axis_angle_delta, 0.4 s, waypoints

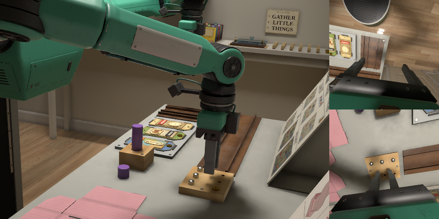R 660 -234 46, 0 0 -100, 1 100 0, 24. L 452 290 166, 0 0 -100, 1 100 0, 110. Base. Camera 814 -1004 393, -31 91 -29, 94 33 5

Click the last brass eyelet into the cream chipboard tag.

right position: 2.0 -3.4 -0.6; rotation: -0.72 -0.68 -0.14 0.4
left position: 0.0 0.0 0.0; rotation: 0.99 0.12 -0.01 0.1
base: 0.0 0.0 0.0
